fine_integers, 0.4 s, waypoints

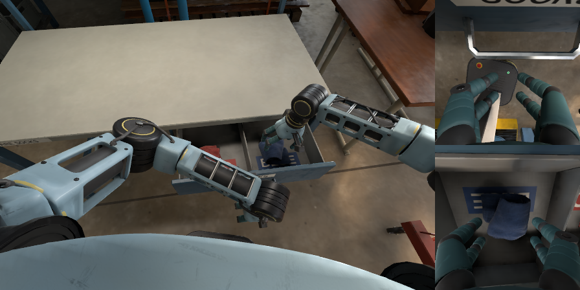R 486 -165 760, 3 8 -100, -24 97 7, 80, tips 19 -49 132, 19 47 131, -19 49 132, -19 -47 131. L 248 -86 719, 8 2 -100, 24 -97 0, 30, tips 18 24 131, 19 -23 131, -19 -23 131, -19 23 131. Base. Head 7 60. Camera 119 7 1344, 49 6 -87, 12 -99 0
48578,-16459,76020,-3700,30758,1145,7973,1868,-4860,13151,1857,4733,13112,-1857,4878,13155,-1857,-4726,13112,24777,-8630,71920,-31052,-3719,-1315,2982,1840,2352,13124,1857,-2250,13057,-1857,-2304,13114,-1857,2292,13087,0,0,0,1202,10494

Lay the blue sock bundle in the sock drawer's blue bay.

48353,-16436,85864,-3703,30674,179,7589,1867,-4622,13050,1857,4621,13116,-1857,4566,13059,-1857,-4582,13117,24773,-8632,71921,-31055,-3719,-1318,3001,1841,2366,13074,1857,-2285,13065,-1857,-2345,13080,-1857,2326,13095,0,2,1,1197,10496
